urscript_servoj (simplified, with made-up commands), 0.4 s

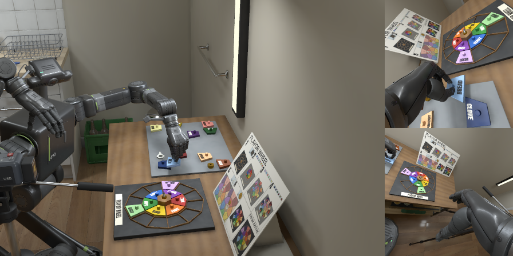R joints 165 64 -80 114 119 -115 58, 266 -274 394, -1 1 -100, 100 0 -1, 96, tips 15 -12 123, 21 106 124, 4 106 125, -13 107 122, -28 104 102. L joints 103 53 -88 100 92 -58 2, 550 178 82, 0 0 -100, -70 71 0, 2, tips 15 -34 124, 16 -57 125, 7 -44 67, -10 -40 59, -21 -40 54. Torso joints 185. Base. Camera 1083 -1360 997, -26 87 -43, 96 28 -1
right: servoj([2.8731, 1.1159, -1.4043, 1.9969, 2.0710, -2.0150, 1.0197])
right: rq_move(0)
right: set_thumb([0.015, -0.012, 0.123])
right: set_index([0.021, 0.106, 0.124])
right: set_middle([0.004, 0.106, 0.125])
right: set_ring([-0.013, 0.107, 0.122])
right: set_little([-0.028, 0.104, 0.102])
left: servoj([1.8012, 0.9207, -1.5364, 1.7473, 1.6046, -1.0074, 0.0421])
left: rq_move(251)
left: set_thumb([0.015, -0.034, 0.124])
left: set_index([0.016, -0.057, 0.125])
left: set_middle([0.007, -0.044, 0.067])
left: set_ring([-0.010, -0.040, 0.059])
left: set_little([-0.021, -0.040, 0.054])
set_torso([0.185])
set_base([0.000, 0.000, 0.0000])

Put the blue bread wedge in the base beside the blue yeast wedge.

right: servoj([2.8720, 1.1172, -1.4048, 1.9987, 2.0707, -2.0136, 1.0198])
left: servoj([1.7856, 0.7198, -1.5158, 1.7775, 1.6726, -1.0031, -0.0661])
left: rq_move(255)
left: set_thumb([0.016, -0.044, 0.120])
left: set_index([0.018, -0.047, 0.121])
left: set_middle([0.007, -0.044, 0.064])
left: set_ring([-0.010, -0.041, 0.058])
left: set_little([-0.021, -0.041, 0.052])
